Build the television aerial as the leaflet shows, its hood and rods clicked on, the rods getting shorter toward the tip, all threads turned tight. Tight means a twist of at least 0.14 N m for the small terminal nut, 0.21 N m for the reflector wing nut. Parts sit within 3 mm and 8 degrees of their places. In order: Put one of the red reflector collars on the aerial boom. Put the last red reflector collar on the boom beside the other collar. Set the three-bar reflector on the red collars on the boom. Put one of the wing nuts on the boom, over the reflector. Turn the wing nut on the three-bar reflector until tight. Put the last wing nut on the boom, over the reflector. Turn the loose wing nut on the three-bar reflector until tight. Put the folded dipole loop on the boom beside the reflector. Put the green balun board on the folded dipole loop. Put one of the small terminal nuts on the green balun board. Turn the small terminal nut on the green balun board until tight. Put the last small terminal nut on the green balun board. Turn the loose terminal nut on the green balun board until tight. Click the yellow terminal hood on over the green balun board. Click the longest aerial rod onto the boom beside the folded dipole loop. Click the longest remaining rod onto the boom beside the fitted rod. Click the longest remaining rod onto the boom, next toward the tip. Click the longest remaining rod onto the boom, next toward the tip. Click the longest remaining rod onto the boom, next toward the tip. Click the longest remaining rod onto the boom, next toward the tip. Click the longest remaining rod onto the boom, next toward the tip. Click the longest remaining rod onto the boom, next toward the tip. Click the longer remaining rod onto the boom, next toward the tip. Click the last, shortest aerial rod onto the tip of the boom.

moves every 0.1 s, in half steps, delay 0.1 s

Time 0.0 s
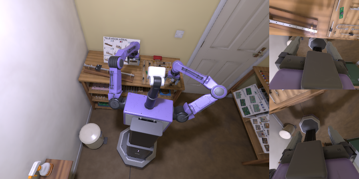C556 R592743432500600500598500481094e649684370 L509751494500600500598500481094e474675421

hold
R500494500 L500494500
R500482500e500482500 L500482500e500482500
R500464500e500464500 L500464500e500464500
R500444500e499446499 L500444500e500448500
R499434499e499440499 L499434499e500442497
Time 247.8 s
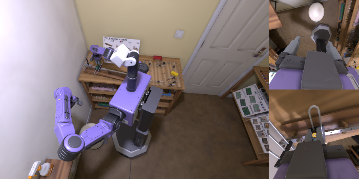C556 R413786521500600500590500456018e457693460 L402730354500600500541500591094e436663278

R507496493500598500500
R504496496500558500500
hold
hold
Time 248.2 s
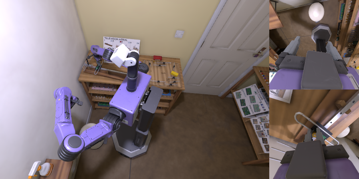C556 R413786520500600500557500418018e457693459 L402730354500600500541500591094e436663278

hold
hold
R501496499500500500511
hold
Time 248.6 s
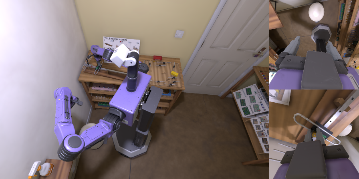C556 R413786520500600500554500416018e457693458 L402730354500600500541500591094e436663278

hold
hold
R500500500500492500500
R497500503500456500500
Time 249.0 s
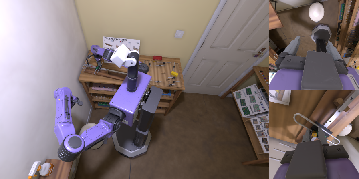C556 R414785520500600500554500416029e457692458 L402730354500600500541500591094e436663278

R496500504500416500500e503502509
R493500507500382500500
R491500506500366500500
R490500504500360500500e504504513
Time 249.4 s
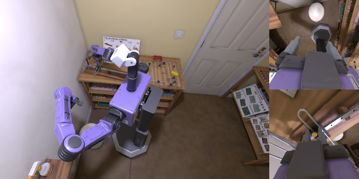C556 R413785520500600500585500447029e457693460 L402730354500600500541500591094e436663278

R489500503500360500500
R489500500500360500500
R490500498500366500500
R493498498500402500500
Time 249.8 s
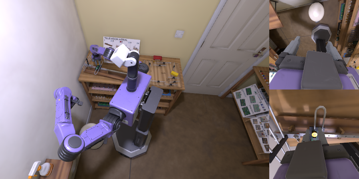C556 R411785521500600500598500520029e458693462 L402730354500600500541500591094e436663278

R496498499500442500471
hold
hold
hold
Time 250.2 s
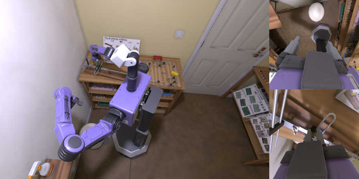C556 R410785521500600500586500552018e459693463 L402730354500600500541500591094e436663278

hold
hold
R504500501500544500500
R507500502500586500500
R510500502500622500500e493504487
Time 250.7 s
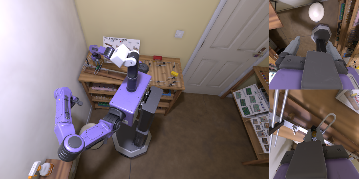C556 R411785521500600500590500544018e459693463 L402730354500600500541500591094e436663278

R511500500500634500500e492504483
R513500499500638500500e492502480
R513500496500640500500e493500482
R511500495500642500500e493500482
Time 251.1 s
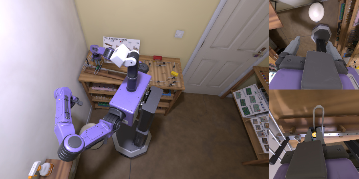C556 R412785521500600500599500483018e458693461 L402730354500600500541500591094e436663278

R510500493500634500500
R507500493500598500500
R504500496500558500500
hold
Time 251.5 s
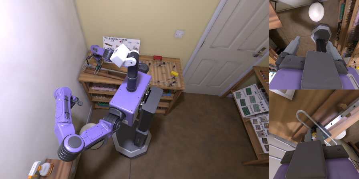C556 R413785520500600500563500422018e457693458 L402730354500600500541500591094e436663278

hold
hold
hold
R503498500500498500511
